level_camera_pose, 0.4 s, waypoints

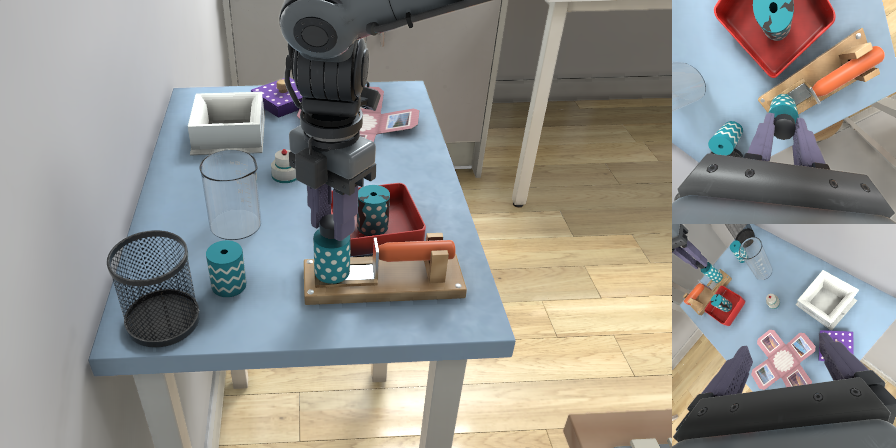R -14 374 1119, -27 80 -53, -80 12 59, 94. L -7 503 648, 0 100 0, 75 0 -66, 29. Base. Camera 612, 0 62 79, 100 1 0
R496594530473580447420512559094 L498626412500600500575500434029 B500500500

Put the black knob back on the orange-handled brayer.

L498627412500600500575500434001
